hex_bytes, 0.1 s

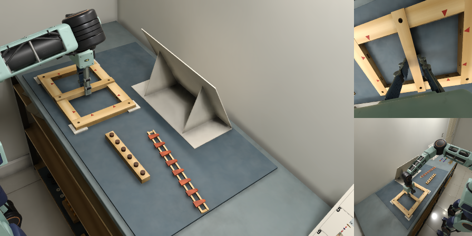R -274 937 1148, 4 100 -4, -60 6 80, 29. Base. Camera 974, 7 68 73, 99 -10 0

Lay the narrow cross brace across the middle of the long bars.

8017FF81B7CB7F5800FFF800800800
